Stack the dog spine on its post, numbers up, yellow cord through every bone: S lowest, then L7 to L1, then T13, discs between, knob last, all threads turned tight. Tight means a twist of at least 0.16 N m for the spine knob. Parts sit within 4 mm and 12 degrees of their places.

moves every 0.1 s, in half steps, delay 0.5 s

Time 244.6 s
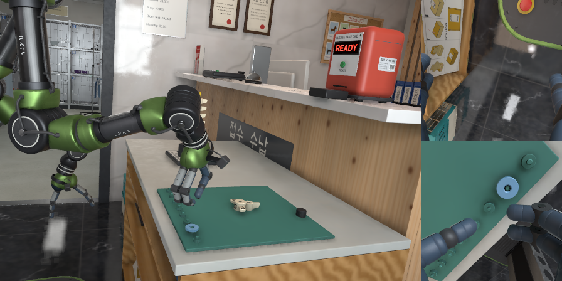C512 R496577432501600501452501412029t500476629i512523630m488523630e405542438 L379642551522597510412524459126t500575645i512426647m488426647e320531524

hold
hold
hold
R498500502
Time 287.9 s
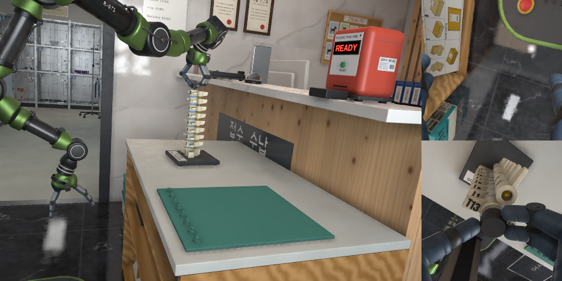C512 R485518587500600500587500450021t500480629i512518630m488519630e451482510 L379642551522597510412524459126t500575645i512426647m488426647e320531524

R495496497504596499500t500503498i500497499m500498499
R495496497504542499500t500499500i500501500m500501500
R495498497502472500500t500498500i500502500m500502500
R498498498500416500500i500503500m500502500
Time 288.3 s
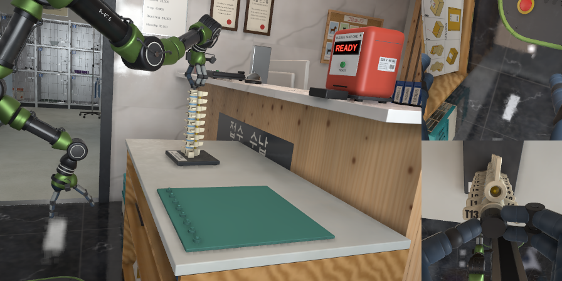C512 R485519587500600499546499411018t500482628i512517630m488517630e446494506 L379642551522597510412524458126t500575645i512426647m488426647e320531524

R498498498500378500500m500502500
R500498498500362500500
R500496498502358502500
R498496498502364502500t500499501i500497501m500497501
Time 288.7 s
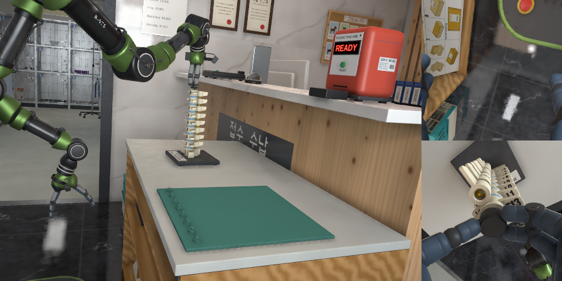C512 R485519587500600500489500401020t500481628i512517630m488518630e441501504 L379642551522597510412524459126t500575645i512426647m488426647e320531524

R498496498503404504500t500503499i500497499m500497499
R498496498502458502500t500509495i500493497m500493497
R499496496502528502500t500516490i500489494m500488494
R499496496500584500500t500512493i500491496m500490495
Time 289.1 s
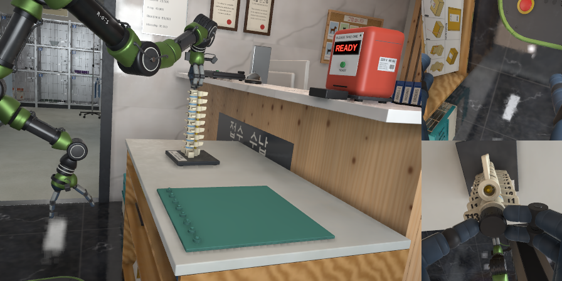C512 R485519587501600499542498409023t500479628i512520630m488520630e446495506 L379642551522597510412524459126t500575645i512426647m488426647e320531524

R499496496500622500500t500510496i500493498m500490496
R497496496502638500500t500511495i500493497m500490495
R497496496502644500500t500512494i500492496m500489494
R495496497504636499500t500510495i500494497m500491496
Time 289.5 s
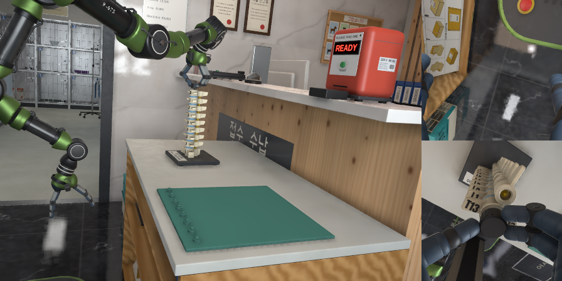C512 R485519587500600500585500448020t500481628i512517630m488518630e450483510 L379642551522597510412524459126t500575645i512426647m488426647e320531524

R495496497504598499500t500503498i500498499m500497499
R496496499504544499500t500499500i500501500m500501500
R495496497502474500500t500498500i500502500m500502500
R495496497502418500500
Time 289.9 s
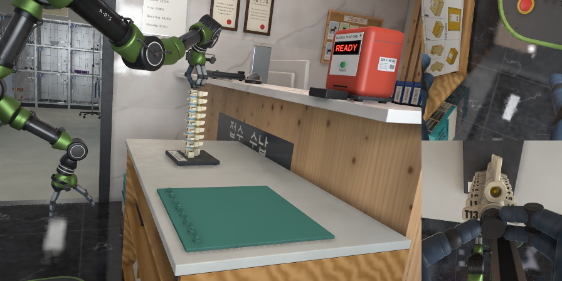C512 R485519587500600498547498412018t500482628i512516629m488518630e446494506 L379642551522597510412524458126t500575645i512426647m488426647e320531524

R498498498502380500500m500502500
R500498498502364500500
R500498498502358502500
R498496498502364502500t500498502i500498501m500496500
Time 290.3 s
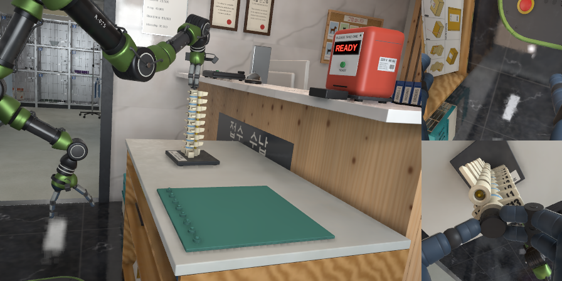C512 R485519587500600499492499400019t500481628i512516630m488518630e441501504 L379642551522597510412524459126t500575645i512426647m488426647e320531524

R498496498502404502500t500505498i500496499m500495498
R498494498502458502500t500512494i500491496m500490495
R498496498502528502500t500518489i500487493m500487493
R500496498500584500500t500514491i500489494m500489494
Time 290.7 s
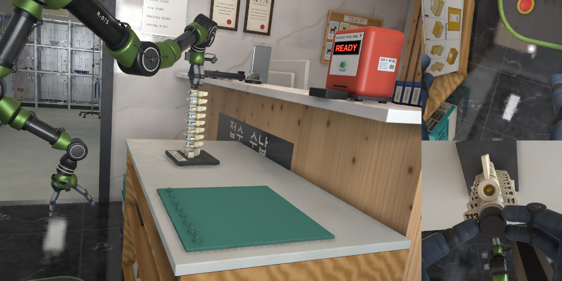C512 R485519587501600499542499409023t500479628i512518630m488520631e446495506 L379642551522597510412524459126t500575645i512426647m488426647e320531524

R499496496500622500500t500513492i500488494m500487494
R497496496502638500500t500512494i500489495m500488495
R497496496502642500500m500489495
R495496497504636499500t500511494i500490495
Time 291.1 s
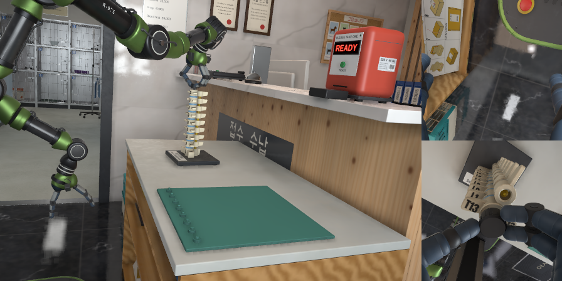C512 R485519587500600500585500448019t500481628i512516630m488517630e450484510 L379642551522597510412524458126t500575645i512426647m488426647e320531524

R496496499504600499500t500511494i500491495m500490495
Rt500510495m500491495
Ri500492496m500491496
Rt500509496
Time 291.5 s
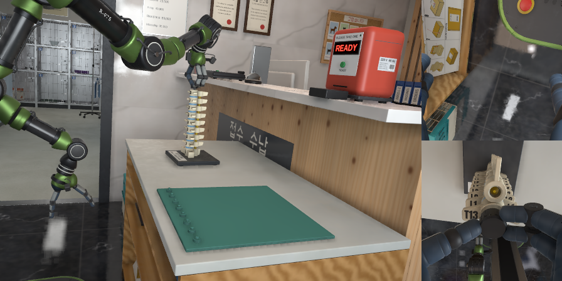C512 R485519587501600498546498411018t500482627i512516630m488517630e446494506 L379642551522597510412524458126t500575645i512426647m488426647e320531524

Rm500492496
hold
R496496499t500505498i500496498m500496498
R494496499500494500500t500500499i500499500m500499500
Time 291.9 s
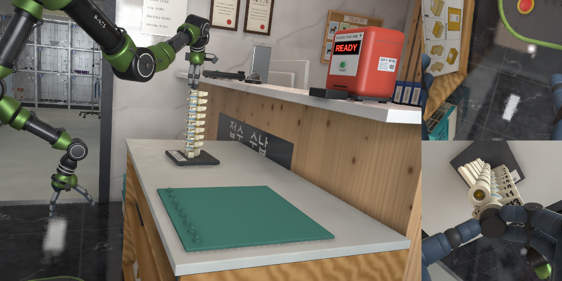C512 R485519587500600499487499401018t500481628i512516630m488517630e441501504 L379642551522597510412524459126t500575645i512426647m488426647e320531524

R494496499500468500500t500499500i500501500m500501500
R494496499500426500500t500497500i500502500m500503500
R496496499500390500500
R498498498500368500500i500501499m500502500
R500498498502360502500t500501500
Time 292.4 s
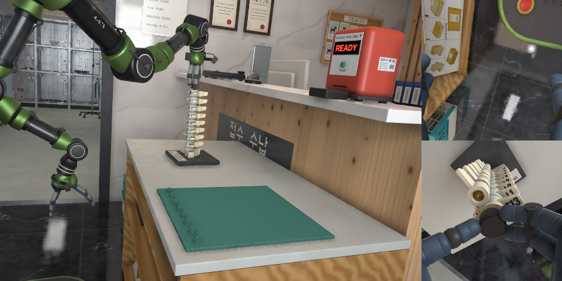C512 R485519587500600500484500401018t500481628i512516630m488517630e441502504 L379642551522597510412524459126t500575645i512426647m488426647e320531524

R502498498502356502500i500499499
R498496498503382504500t500503501m500497500
Rt500503501
R498496498500492502500t500502500i500498500m500498499
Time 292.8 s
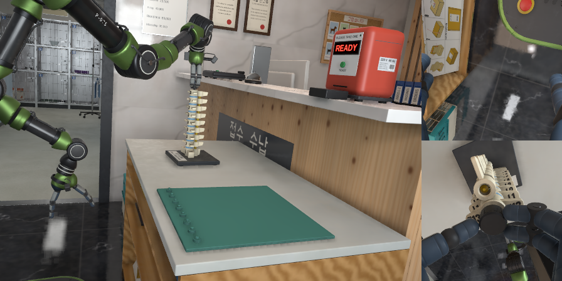C512 R484519587500600499523499403024t500478628i512520631m488520631e443499505 L379642551522597510412524458126t500575645i512426647m488426647e320531524

R499498496500558500500t500507495i500493497m500493496
R499498496500606500500t500512492i500489495m500489494
R497498496500632500500t500511493i500491496m500490495
R495496497502640500500t500509496m500492497
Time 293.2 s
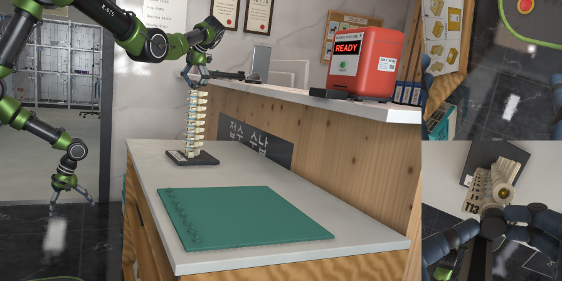C512 R484519587501600500582499443022t500480629i512519630m488519631e449486509 L379642551522597510412524458126t500575645i512426647m488426647e320531524

R495496497502644500500t500510495i500491497m500491497
R496496499504618499500t500505497i500495498m500495498
Rt500500499i500500499m500500499
R494496499504508499500t500499500i500502500m500502500
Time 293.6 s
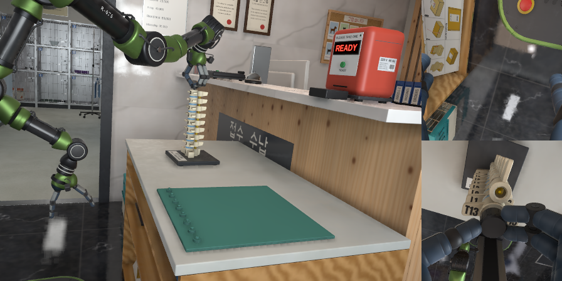C512 R485519587500600499563499422018t500482627i512517630m488517630e449489508 L379642551522597510412524458126t500575645i512426647m488426647e320531524

R494498499502442500500t500499500i500502500m500502500
R495498497500396498500i500502500
R497498496500368498500
R500496498502360500500
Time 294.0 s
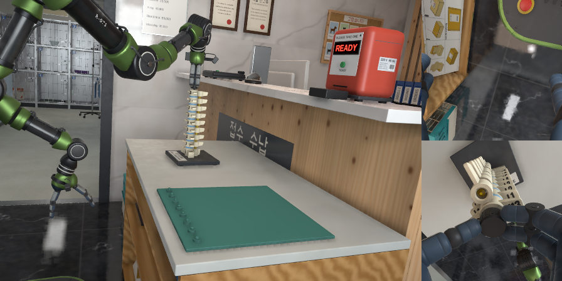C512 R485519587499600499495499400019t500481628i512517630m488517630e442500505 L379642551522597510412524459126t500575645i512426647m488426647e320531524

R500496498502356502500t500500499
R498496498503382504500t500501500i500499500m500498499
R498496498t500508497i500493498m500493497
R498496498500494502500t500514492i500488495m500488494
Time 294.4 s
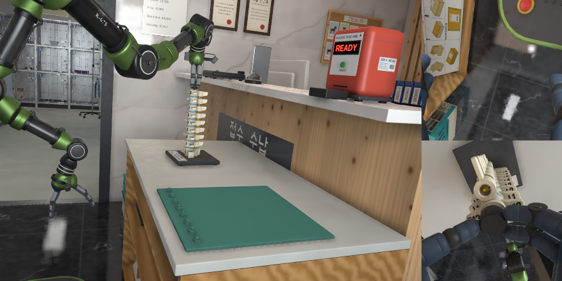C512 R484519587500600499523499403022t500480628i512520630m488519630e443499505 L379642551522597510412524459126t500575645i512426647m488426647e320531524

R500496498500558500500t500515491i500487494m500486493
R500496498500606500500t500514492m500486494
R500496498502632500500t500510496i500492497m500489496
R498496498502642500500t500508496i500493497m500490496
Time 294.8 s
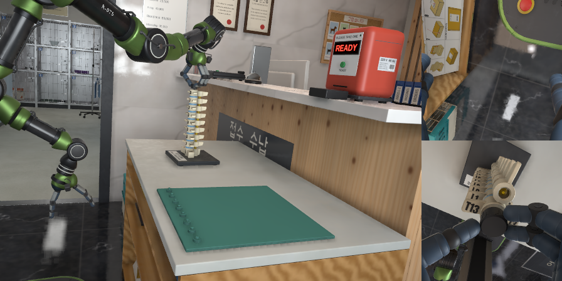C512 R484519587501600500582499443022t500480628i512520630m488519630e449487509 L379642551522597510412524458126t500575645i512426647m488426647e320531524

R498496498502644500500t500509495i500492496m500490495
R496496499504618499500t500505497i500496498m500495497
Rt500500499i500499500m500501500
R495496497504506499500t500499500i500502500m500502500
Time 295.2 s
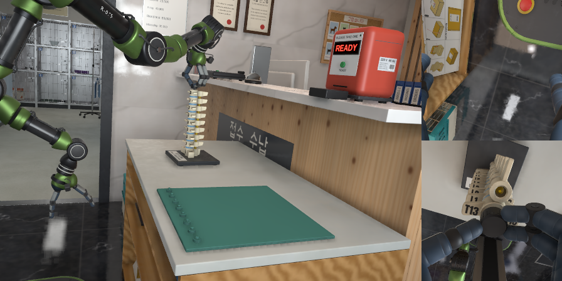C512 R484519587500600499563499422018t500483627i512517630m488518630e448489508 L379642551522597510412524459126t500575645i512426647m488426647e320531524

R495498497500440500500t500498500i500502500m500503500
R497498496500394500500
R498500498500368500500
R500498498502360500500i500500499
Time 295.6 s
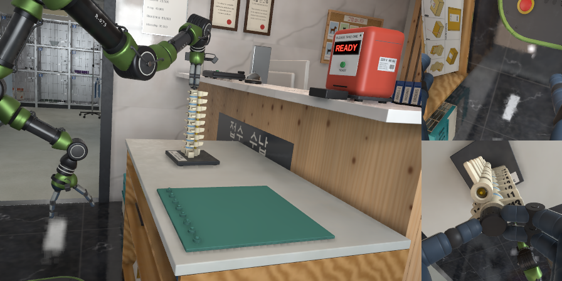C512 R485519587500600499494499400019t500482628i512517630m488518631e442500505 L379642551522597510412524458126t500575645i512426647m488426647e320531524

R500498498502356502500
R498496498502382502500t500503502i500496500m500496500
Ri500497501
R497496496502494502500t500499501i500500501m500499500
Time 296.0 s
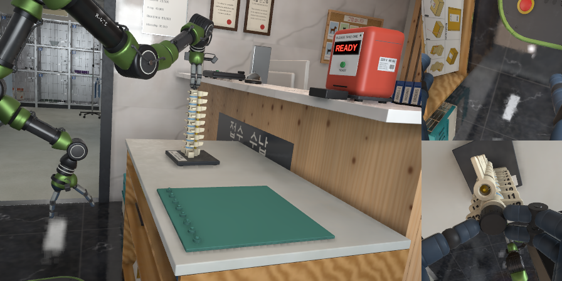C512 R484519587500600499524499403023t500480628i512520631m488520631e443499505 L379642551522597510412524459126t500575645i512426647m488426647e320531524

R499498496500558502500t500504497i500496498m500496498
R499498496500606500500t500510492i500491495m500491495
R497498496500632500500t500512492i500491495m500490495
R497496496502640500500t500511494
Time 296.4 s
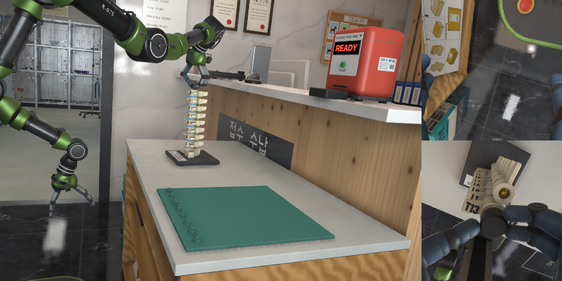C512 R484519587501600500582499443021t500480629i512519630m488519631e449486509 L379642551522597510412524458126t500575645i512426647m488426647e320531524

R495496497502644500500t500512494i500491496m500490496
R496496499504620499500
R496494499504578499500
Rt500511494
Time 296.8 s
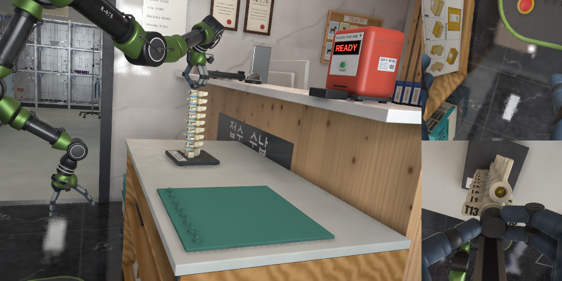C512 R485519587500600499563499422018t500482627i512517630m488518630e449489508 L379642551522597510412524458126t500575645i512426647m488426647e320531524

R494496499502514498500
Rt500510495i500492496m500491496
hold
Rm500492496
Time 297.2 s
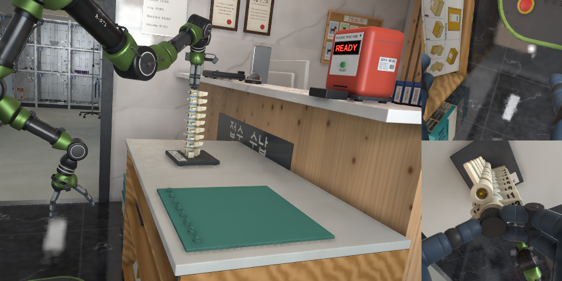C512 R485519587499600499495499400018t500482627i512517630m488517630e442500505 L379642551522597510412524458126t500575645i512426647m488426647e320531524

R496496499502500500500
R497498496500500500500
hold
hold
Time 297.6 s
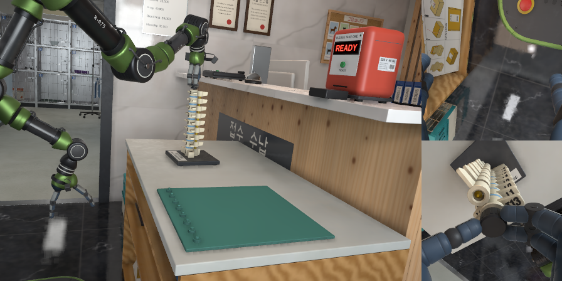C512 R485519587500600500484500401018t500482628i512517630m488517630e441502504 L379642551522597510412524459126t500575645i512426647m488426647e320531524

hold
R494496499502496500500t500506497i500495498m500495498
R492496499502484500500t500501500i500499500m500499500
R492496499502448500500t500499500i500501500m500501500
R492496499500408500500t500498500i500502500m500503500
R494496499500376500500
R498496498502362500500
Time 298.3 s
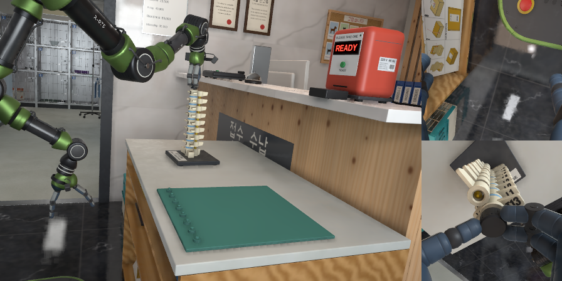C512 R485519587500600499484499401018t500482628i512517630m488517630e441501505 L379642551522597510412524458126t500575645i512426647m488426647e320531524

R500496498502358502500
R500498500502364502500t500503501i500500499m500496500
R498496500503404504500t500501500i500498499m500498499
R498496498502456502500t500506497i500494498m500494498
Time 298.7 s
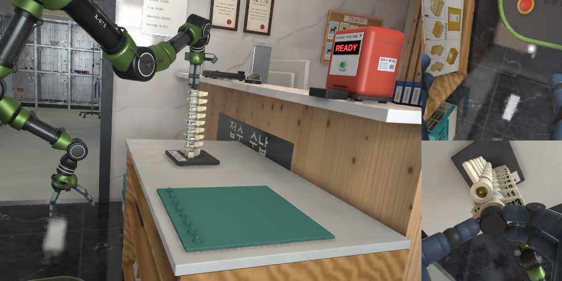C512 R484519587500600499506499400021t500480628i512519630m488518631e442500505 L379642551522597510412524459126t500575645i512426647m488426647e320531524

R498496498502528502500t500511493i500489496m500490495
R500496498500584500500t500514491i500487494m500488493
R498496498500622500500t500512493m500488494
R495496497500638500500t500511494i500489495m500489495
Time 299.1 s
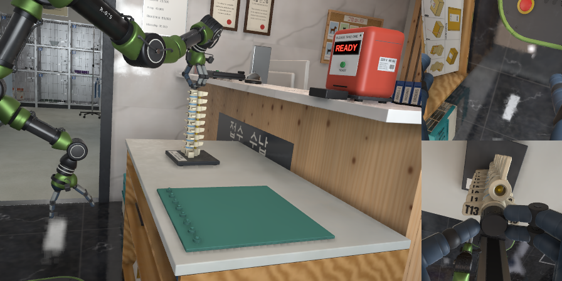C512 R484519587501600499573499432023t500480628i512520630m488520631e448488508 L379642551522597510412524458126t500575645i512426647m488426647e320531524

R495496497502644500500
R495496497504638499500t500509495i500491496m500491496
R493496497504598499500t500503499i500497499m500497499
R493496497504544499500t500499500i500501500m500501500
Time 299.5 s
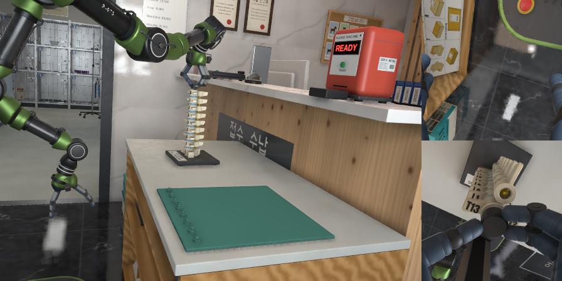C512 R484519587500600500576500435018t500483627i512518630m488518630e449488508 L379642551522597510412524459126t500575645i512426647m488426647e320531524

R493496497502474500500t500498500i500502500m500503500
R493498497502418500500
R498498498502380500500
R500498498502364500500
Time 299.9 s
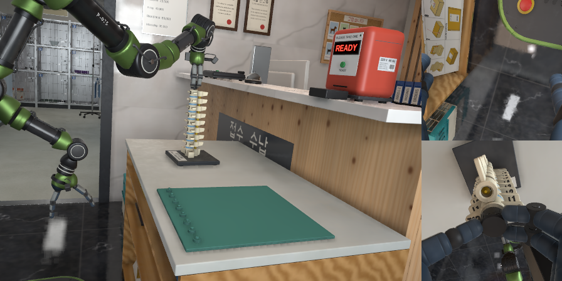C512 R485519587500600498510498401018t500483627i512518630m488517630e443499505 L379642551522597510412524458126t500575645i512426647m488426647e320531524

R502496500502358502500
R500496500502364502500t500502502i500501500m500496500
R498496498502404502500t500501500i500498499m500497499
R496496499502458502500t500508496i500492497m500492496
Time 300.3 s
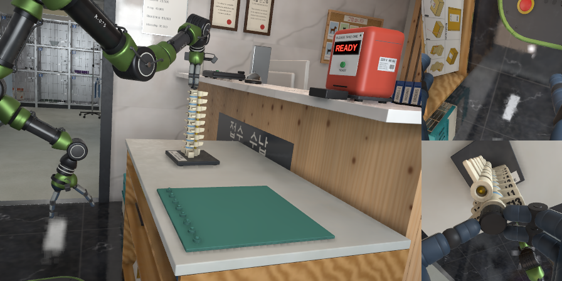C512 R484519587500600499506499400022t500480628i512520630m488519631e442500505 L379642551522597510412524459126t500575645i512426647m488426647e320531524

R498496498502528500500t500514491i500487494m500488493
R500496498500584500500t500514491i500487494m500487493
R498496498500622500500t500514492i500487494m500486493
R498496498502638500500t500512494i500489495m500487494
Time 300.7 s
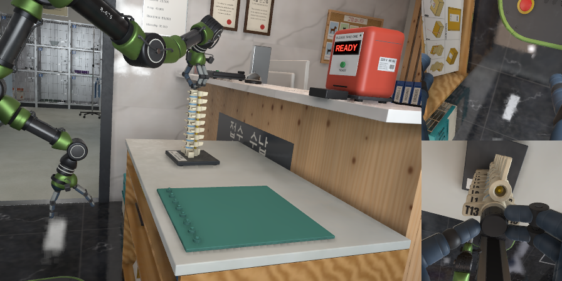C512 R484519587501600499573499432023t500480628i512521630m488520631e449488508 L379642551522597510412524458126t500575645i512426647m488426647e320531524

R497496496502642500500t500508497i500491497m500490496
R495496497504636499500t500507497i500493497m500492496
R496496499504596499500t500503499i500498499m500498499
R496496499504544499500t500500499i500501500m500502500
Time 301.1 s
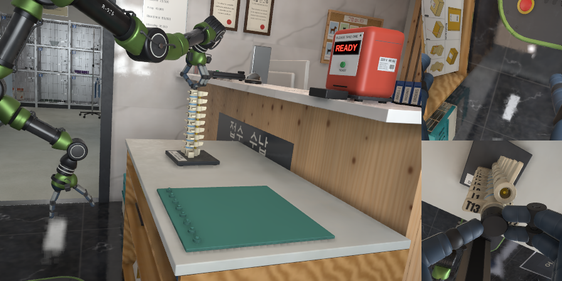C512 R484519587501600499575499434018t500483626i512518629m488518630e449488508 L379642551522597510412524459126t500575645i512426647m488426647e320531524

R495498497502472500500t500499499i500502500m500503500
R495498497500416500500
R497498496500380500500
R498498498502364500500
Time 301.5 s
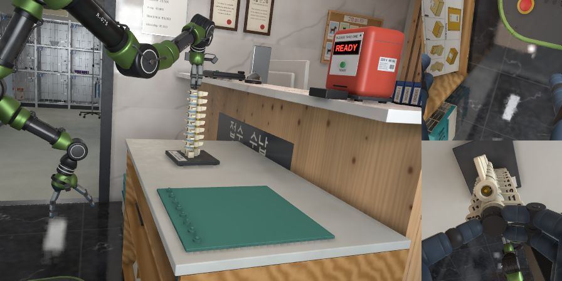C512 R484519587500600499510499400018t500483627i512518630m488517631e443499505 L379642551522597510412524458126t500575645i512426647m488426647e320531524

R500498498502358500500
R500496498502364502500t500497503m500496500
R498496498502404502500t500503500i500496499m500495498
R498496498503458504500t500510495i500490496m500490495
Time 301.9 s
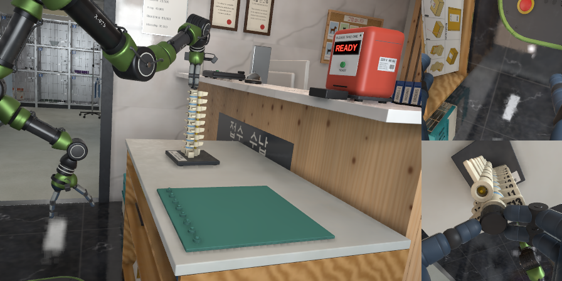C512 R484519587500600499506499400022t500481627i512520630m488520631e442500505 L379642551522597510412524459126t500575645i512426647m488426647e320531524

R498496498502528502500t500516490i500487494m500487493
R500496498500584500500
R498496498500622500500t500512493
R497496496500638500500t500508497i500491497m500490496
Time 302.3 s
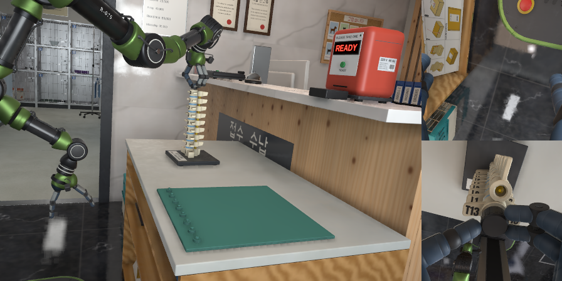C512 R484519587501600499566499425022t500481627i512521630m488520631e448488508 L379642551522597510412524458126t500575645i512426647m488426647e320531524

R497496496502642500500
R495496497504636499500t500510496i500490496m500490495
R496496499504600499500t500511494i500490495m500490495
Rt500512494
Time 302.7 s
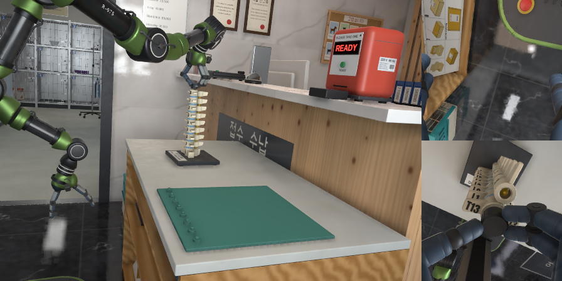C512 R484519587500600500580500440018t500483627i512518630m488518630e449488508 L379642551522597510412524459126t500575645i512426647m488426647e320531524

Rt500511494
Rt500510495i500491496m500491496
Rt500509496m500492496
Ri500492496
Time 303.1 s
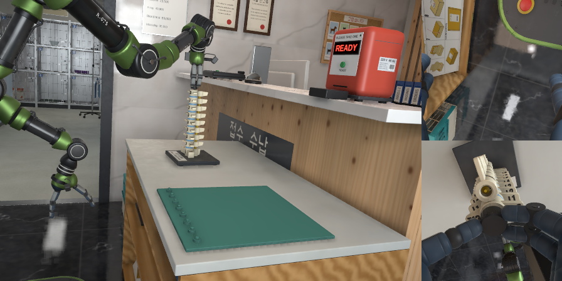C512 R484519587500600498519498402018t500482628i512518630m488517631e443499505 L379642551522597510412524458126t500575645i512426647m488426647e320531524

R497498496
hold
hold
hold
